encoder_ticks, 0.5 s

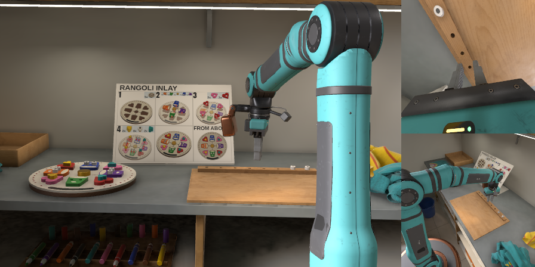R joints -32 3 107 1 70 -68, 573 325 66, 0 1 -100, -99 -17 0, 23. Camera -779 -64 404, 90 39 -19, 40 -92 2
1681,2077,3265,2054,2847,1276,23

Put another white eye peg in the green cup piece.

1801,2075,3274,2047,2841,1159,23
